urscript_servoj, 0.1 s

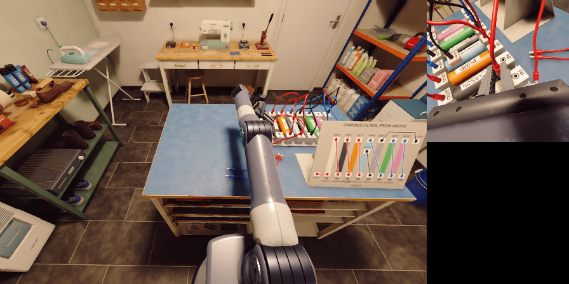R joints -3 83 10 -53 108 -75, 686 -139 127, -30 -78 -55, -94 35 1, 12. Torso joints 517. Base. Camera 22 155 692, 67 1 -74, 2 -100 0
servoj([-0.0486, 1.4470, 0.1664, -0.9285, 1.8892, -1.3054])
rq_move(226)
set_torso([0.517])
set_base([0.000, 0.000, 0.0000])

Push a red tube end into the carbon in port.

servoj([-0.0450, 1.4682, 0.1374, -0.9326, 1.8887, -1.3145])
rq_move(254)
set_base([0.000, 0.000, -0.0003])
